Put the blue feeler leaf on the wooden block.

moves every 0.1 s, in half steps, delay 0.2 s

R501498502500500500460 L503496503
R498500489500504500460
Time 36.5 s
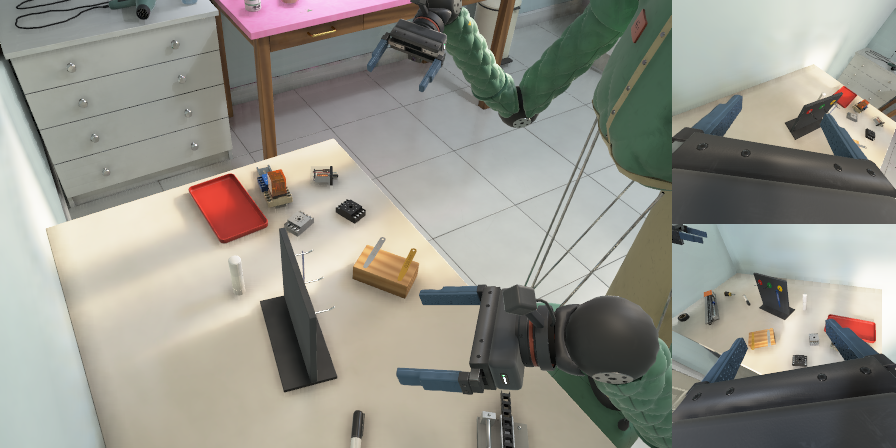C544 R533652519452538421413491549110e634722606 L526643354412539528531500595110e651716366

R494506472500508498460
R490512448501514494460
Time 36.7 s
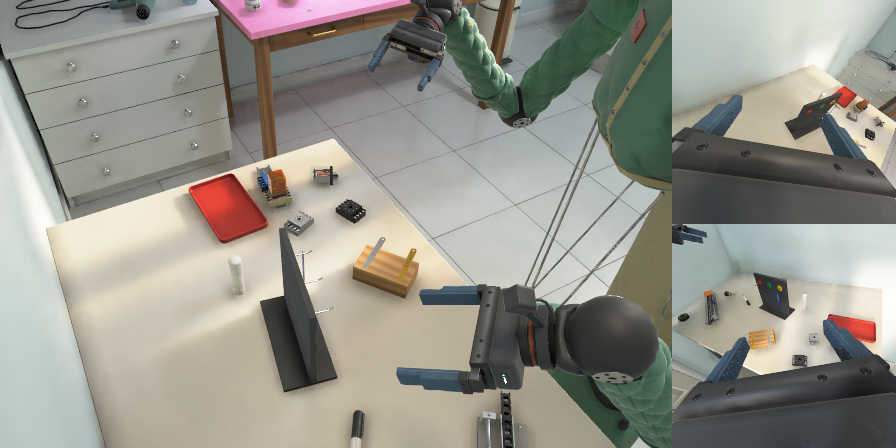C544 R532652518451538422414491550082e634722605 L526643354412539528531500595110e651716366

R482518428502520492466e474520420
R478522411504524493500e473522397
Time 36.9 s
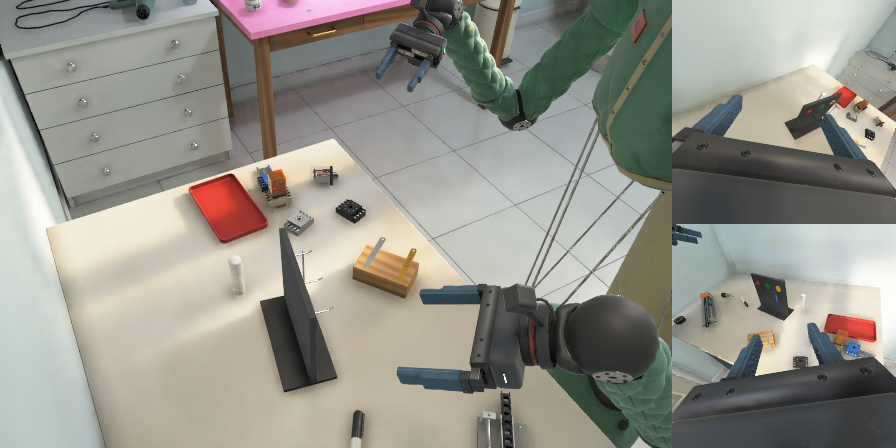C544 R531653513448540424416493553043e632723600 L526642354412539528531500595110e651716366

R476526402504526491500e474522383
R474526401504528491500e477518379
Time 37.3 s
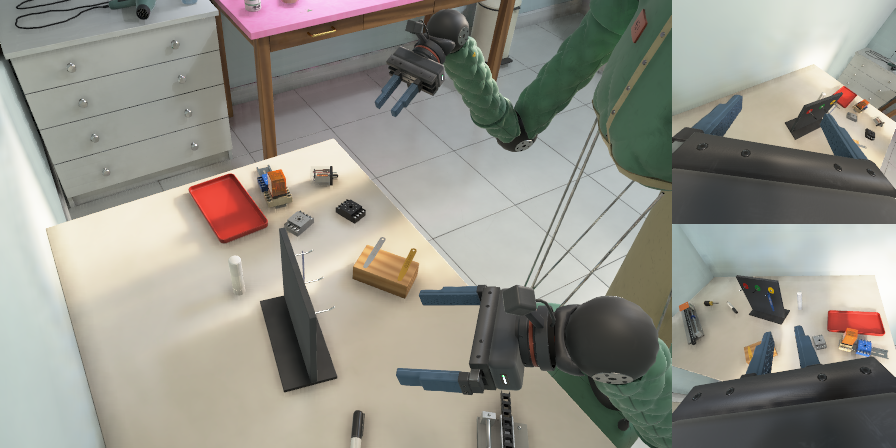C544 R525659493438545436426496568030e628728578 L526643353412539528531500595110e651716366

R490510455501514496500
R497506479502508499500
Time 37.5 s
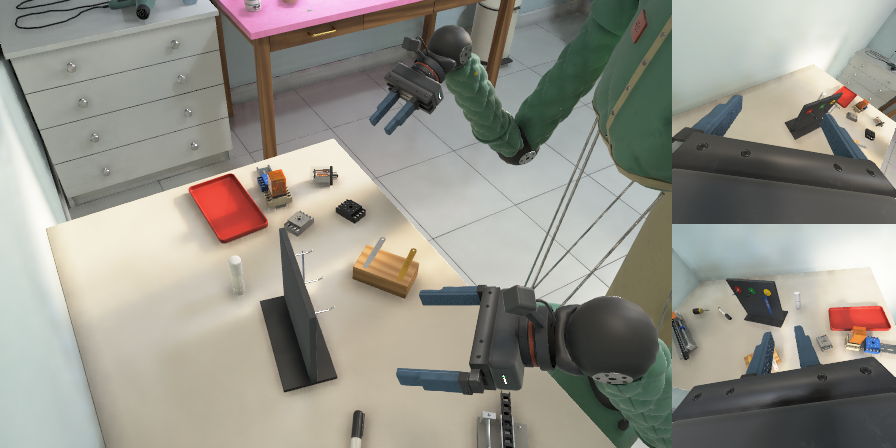C544 R523662484434548442433498574030e627729567 L526643353412539528531500595110e651716366

R497502487500506498500e480492506 L501494504
R495502485500504498500e460482540
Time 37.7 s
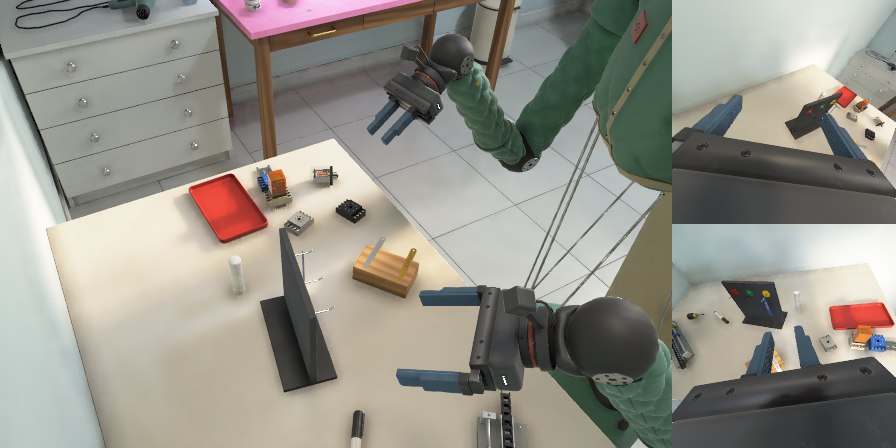C544 R522663481433548444435498576030e626729563 L526643353412539528531500595110e651716366

R495502485500504498500e443472569
R497502479500504498500e422456595
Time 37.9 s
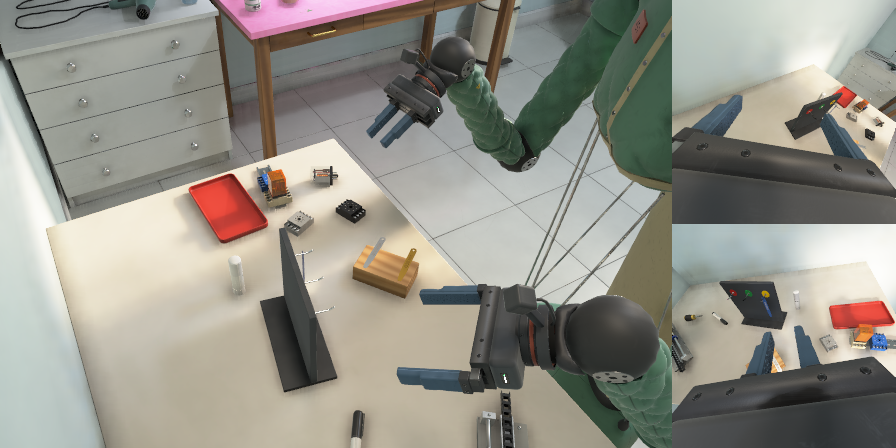C544 R521663479432549445437498577030e623727567 L526642354412539528531500595110e651716366

R499500479500504500500e401434620 L504498501
R498502483500504500500e389412632
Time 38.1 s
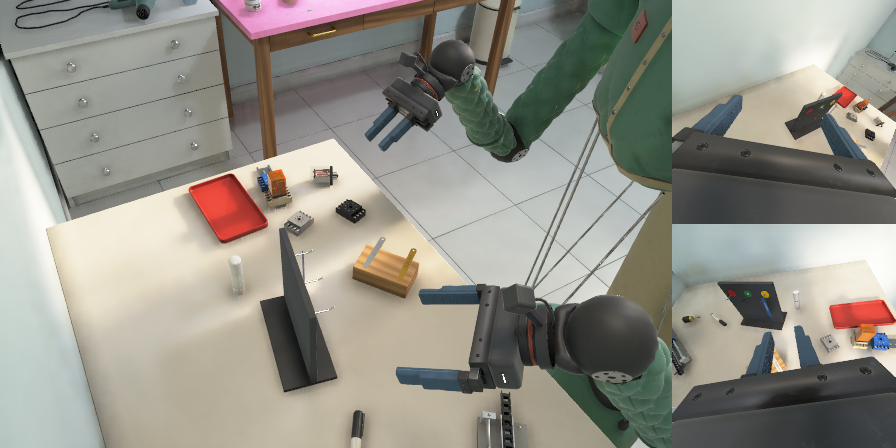C544 R521664477431550447438498578030e616724576 L526643354412539528531500595110e651716366

R500502484500504498500e383396622
R497504485500504498500e378374617
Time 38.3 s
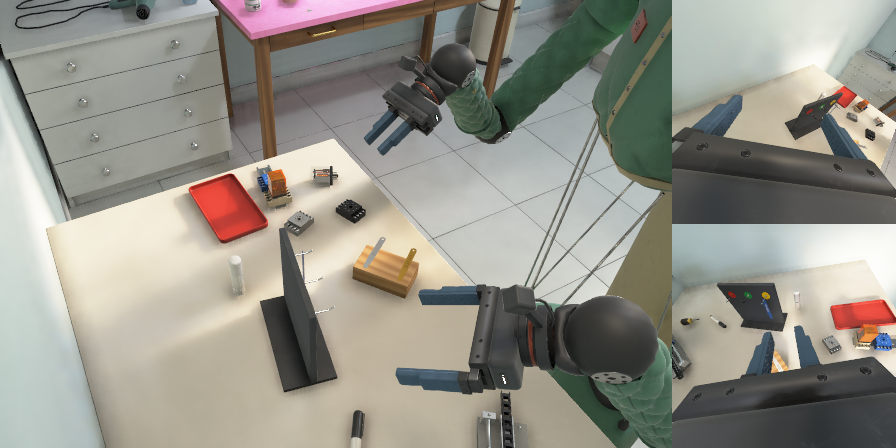C544 R520664475430550448439498580030e605716590 L526643354412539528531500595110e651716366

R497504485501504496500e384368598
R498504483e386360580
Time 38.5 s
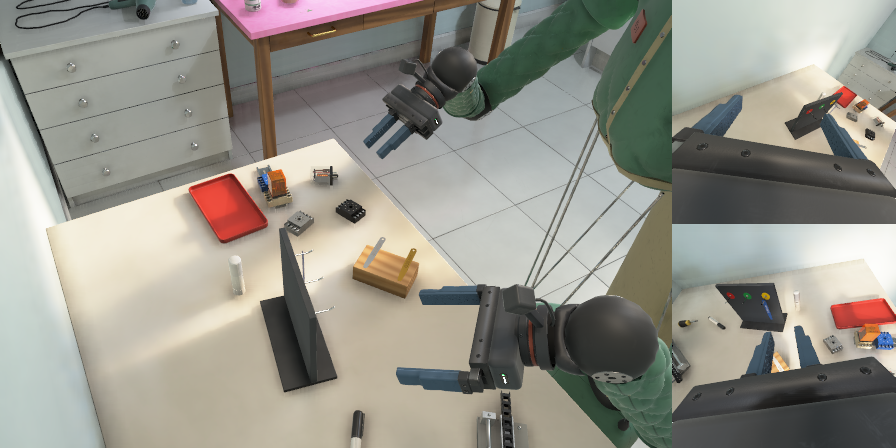C544 R520665473430550450441498581030e593704601 L526643354412539528531500595110e652716366

R497502485499502498500e394354565
R496506489500504498500e407364546
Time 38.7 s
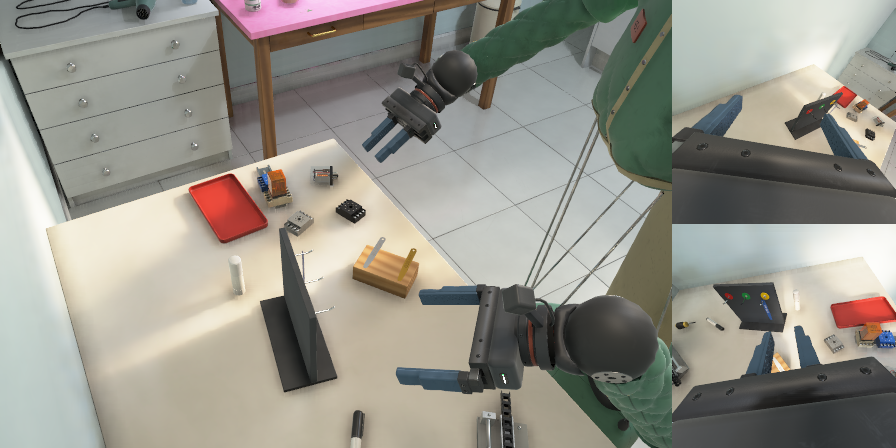C544 R519665471429551451442498582030e582689610 L526643354412539528531500595110e652716366

R497502487501504496500e416370525
R497504485501504496500e427382512
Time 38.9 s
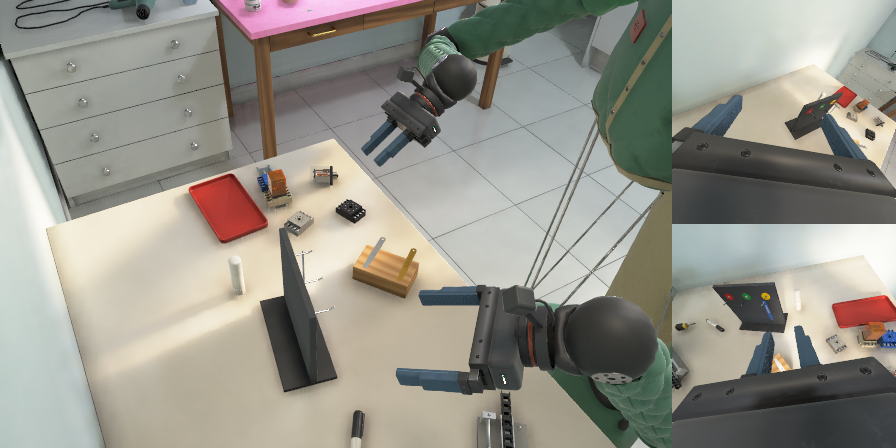C544 R518666470428551452444498583030e572676615 L526643354412539528531500595110e652716366

R495502486501504496500e440400502
R497504487500504498500e453426491
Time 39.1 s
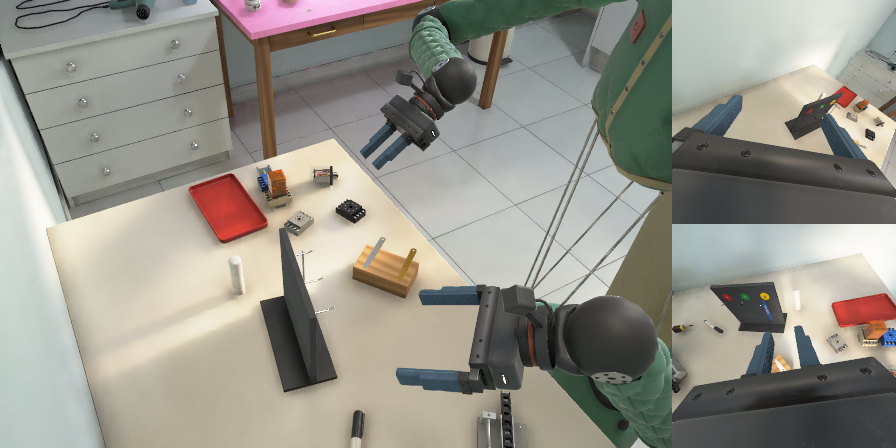C544 R518667468428552454445499584030e565664617 L526643354412539528531500595110e652716366

R497504485500504498500e461444483
R497502485500504498500e470460479
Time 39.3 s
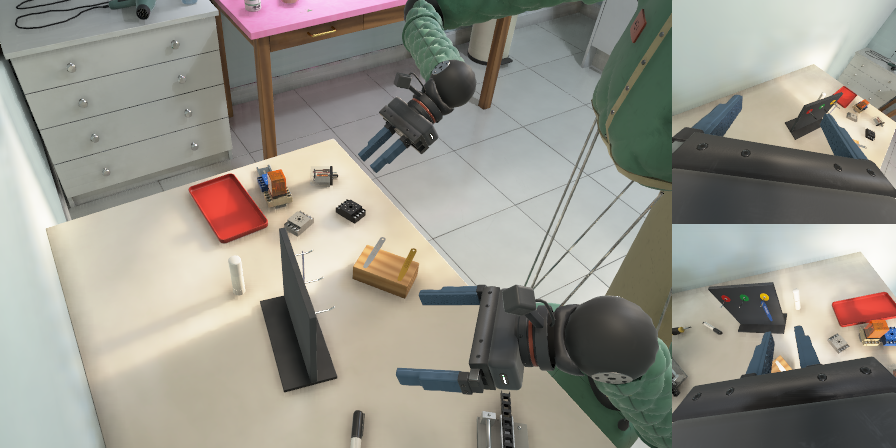C544 R517668467428552455447499585030e560656616 L526643354412539528531500595110e652716366

R497502487501504496500e479476476
R496504483501506496500e478484470
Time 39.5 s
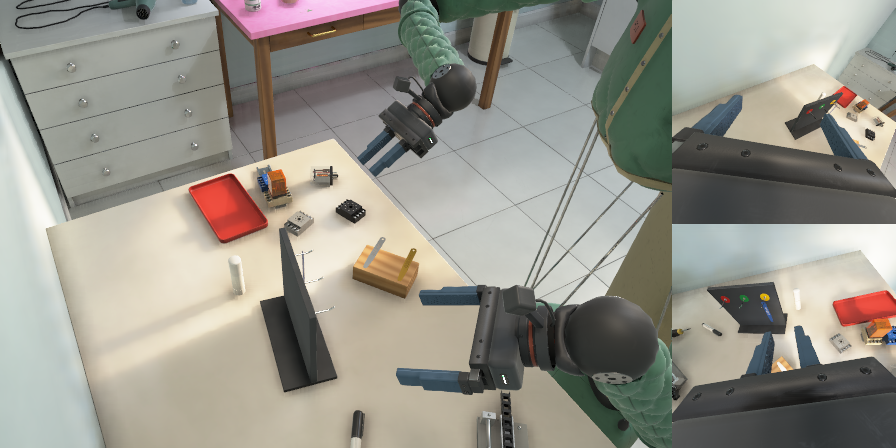C544 R516668465427553456448499585030e557651614 L526643353412539528531500595110e652716366

R486514456501512496500e465490432
R473526424504520493500e455502388
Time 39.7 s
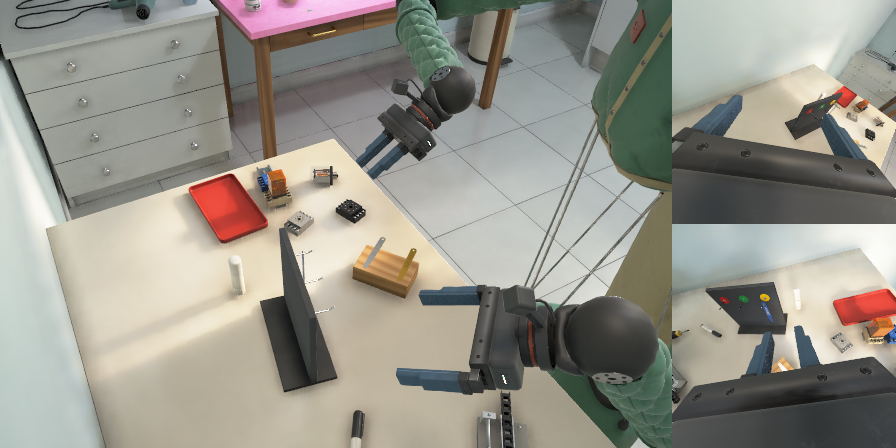C544 R516669463427554458450500586030e555649612 L526643354412539528531500595110e652716366

R463536403504524491500e457514362
R459540404504526493500e468524365
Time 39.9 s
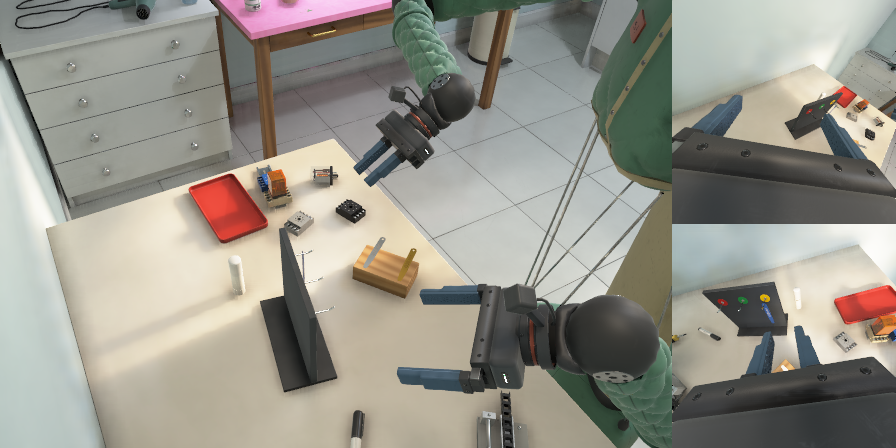C544 R513672456426556463455500589030e550649601 L526642354412539528531500595110e652716366

R459538420501520494500e479518388 L503496503
R461534439501514496500e485510414
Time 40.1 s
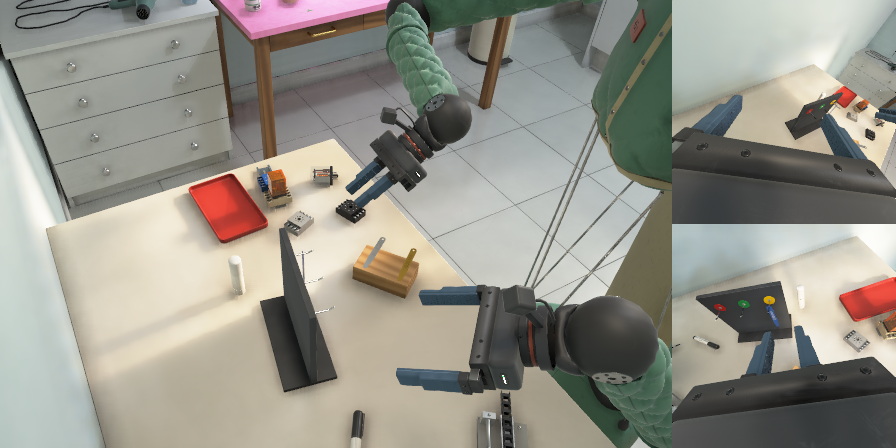C544 R508676445425559471464500593030e547651587 L526643353412539528531500595110e652716366

R462530460e492504440 L505492505
R467528474e495502462
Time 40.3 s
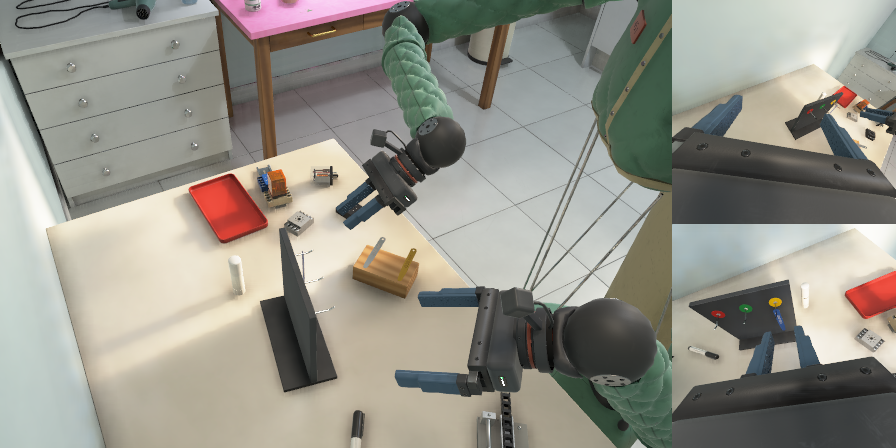C544 R504680438424560475469500595030e545652579 L526643353412539528531500595110e652716366

R477518486e497500479
R487510495e497500487
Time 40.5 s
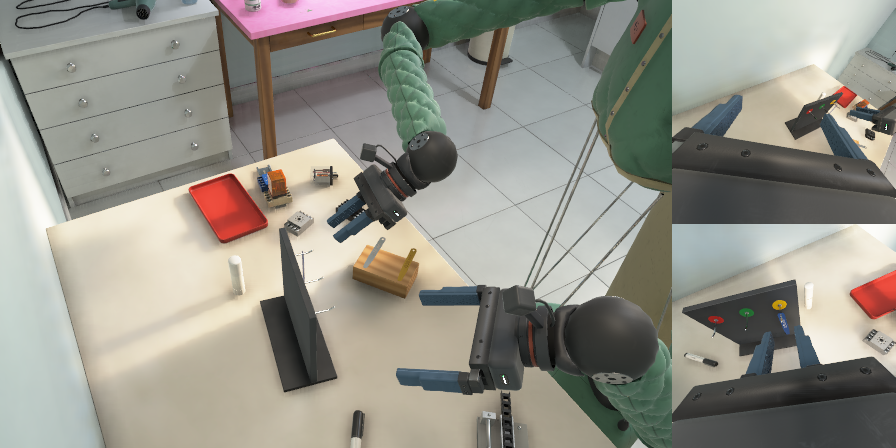C544 R500684435424561476470500595030e545652575 L526643354412539528531500595110e652716366

R494502501
hold
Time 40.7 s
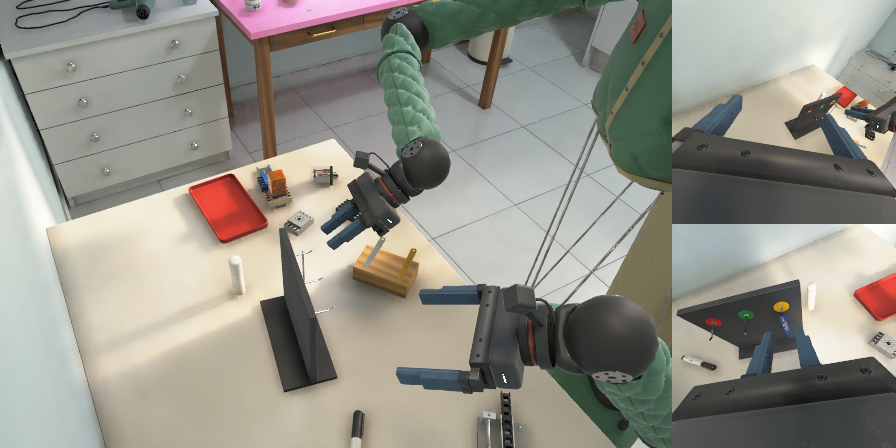C544 R498685434424561476470500595030e544652574 L526643354412539528531500595110e652716366

R501496502
hold
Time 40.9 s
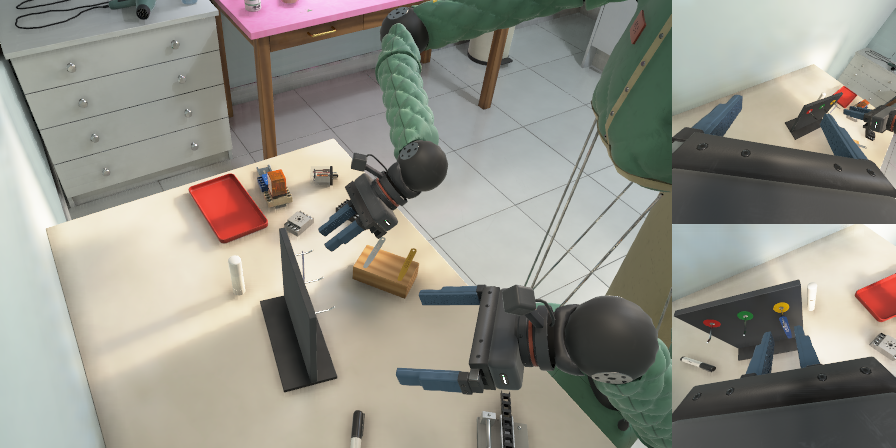C544 R498685434424560476469500595030e544652574 L526643354412539528531500595110e651716366

L503496503
hold
R503496503
R505494503
hold
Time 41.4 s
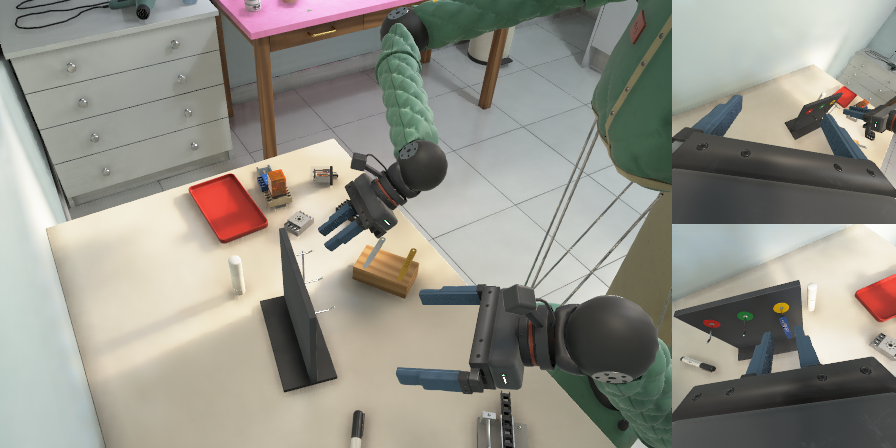C544 R498685434424560476469500595030e544652574 L526643354412539528531500595110e651716366

hold
hold
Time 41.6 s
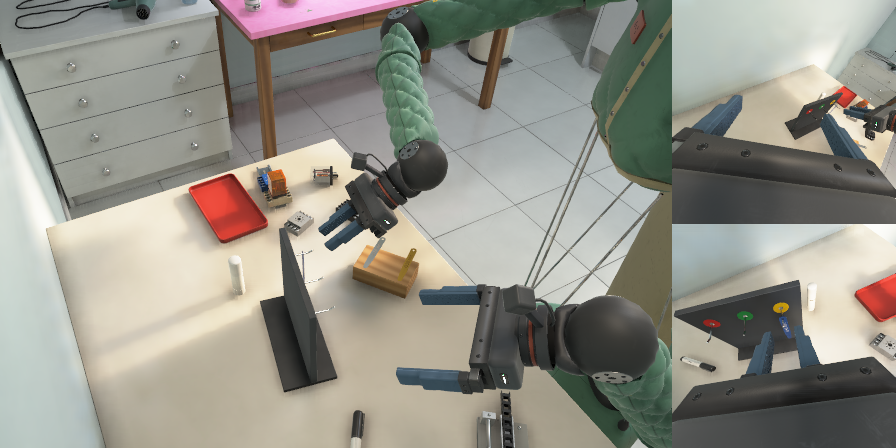C544 R498685435424560476469500595030e544652574 L526643354412539528531500595110e651716366

R490504498e491478487
R477514493e482460481
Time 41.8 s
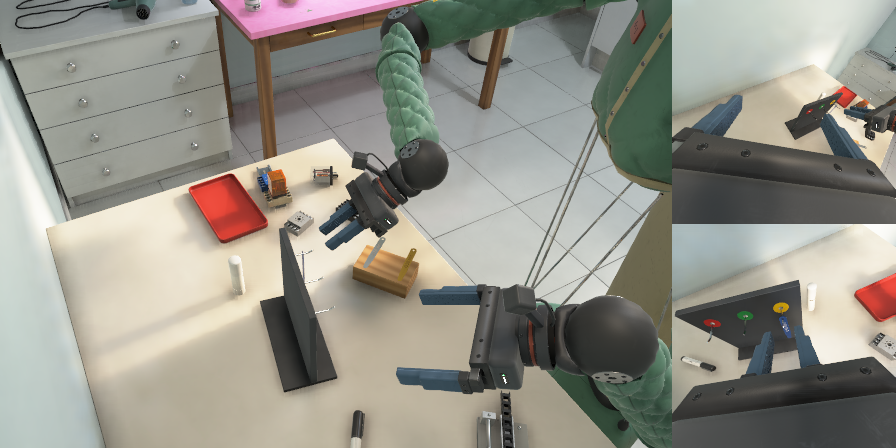C544 R498685435424560476469500595030e544652574 L526643354412539528531500595110e651716366

R464524487e486470474
R458532486500500498500
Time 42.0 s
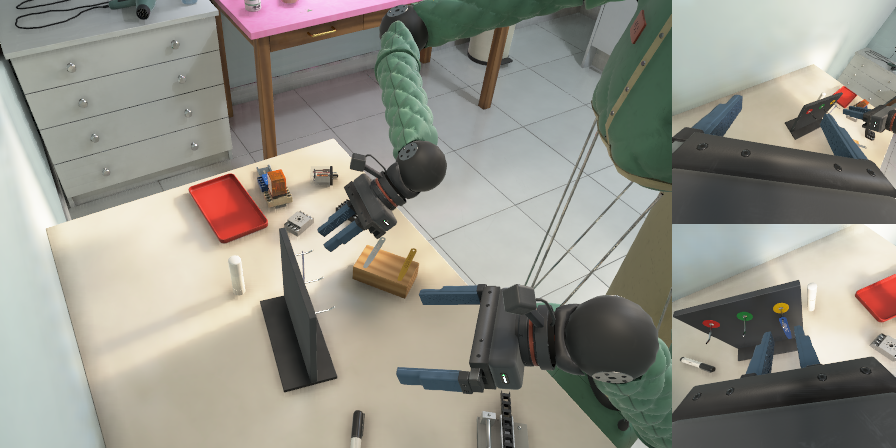C544 R496686434424560476470500595030e543648573 L526642354412539528531500595110e652716366

R465528490
R473520494
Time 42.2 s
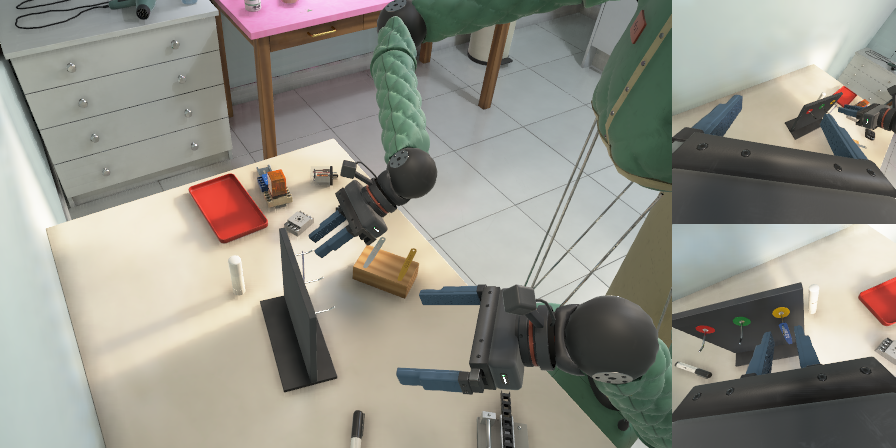C544 R491690432424561476470500595030e542647571 L526643354412539528531500595110e652716366

R486510497
R494502499
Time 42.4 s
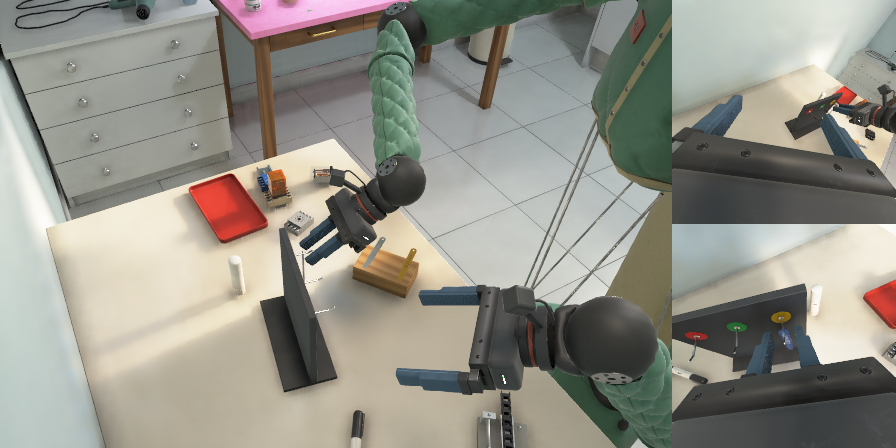C544 R488693431425561476470500595030e542648570 L526643354412539528531500595110e652716366

hold
hold
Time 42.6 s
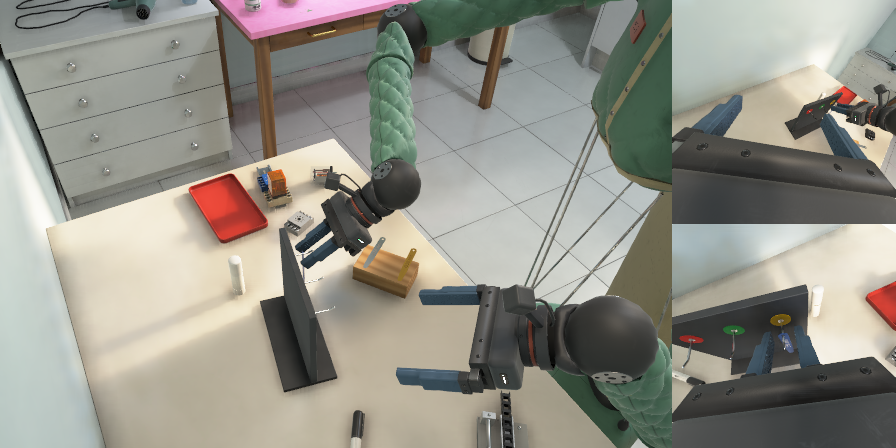C544 R487694431425561476470500595030e542648569 L526643354412539528531500595110e652716366

R501496502
hold
R501496502500502500480
hold
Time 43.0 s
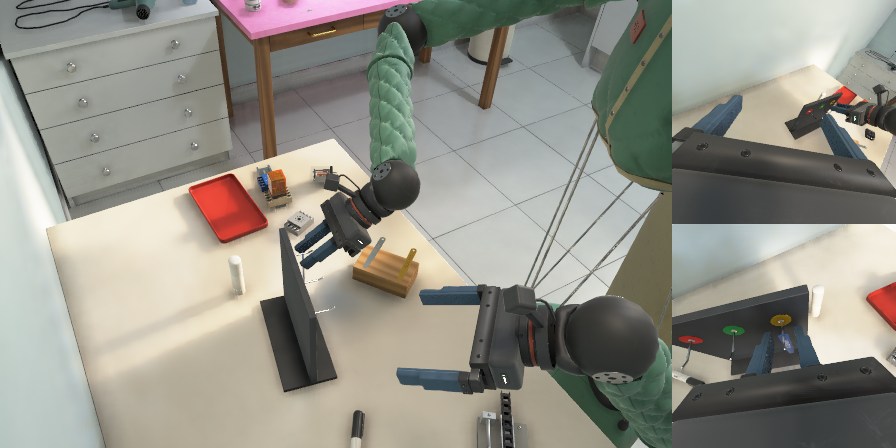C544 R487694431425561476470500595030e542648569 L526643354412539528531500595110e652716366

hold
hold
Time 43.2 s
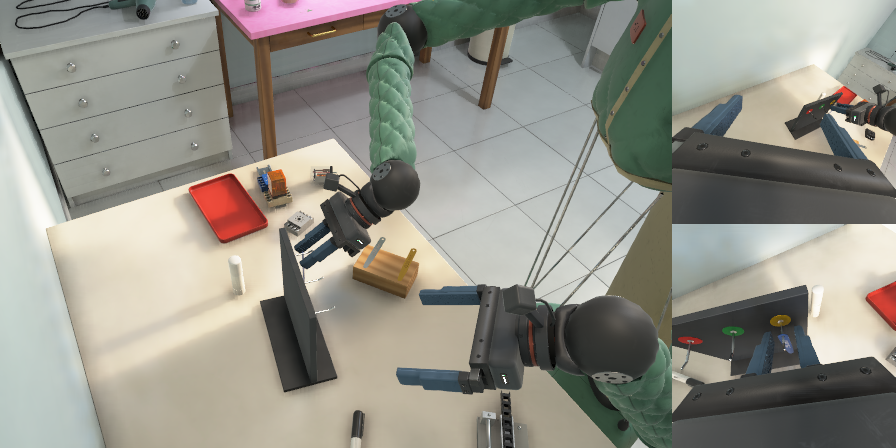C544 R487694431424561477470500596017e542648569 L526643354412539528531500595110e652716366

hold
hold
